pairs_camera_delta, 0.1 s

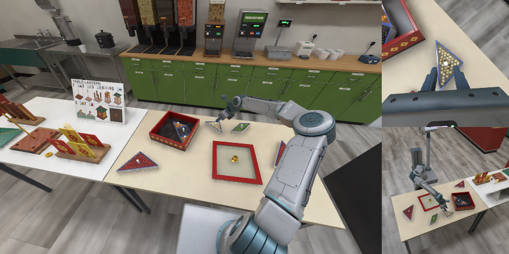R 196 -55 918, -33 38 86, 72 -49 49, 34. Base. Camera 1566, 0 -71 -71

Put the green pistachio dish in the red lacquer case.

position x=+52 y=+3 z=+2 rotation rx=+0.5 ry=-2.6 rz=-1.7 | base forward=+0 left=+0 turn_left=+0.0
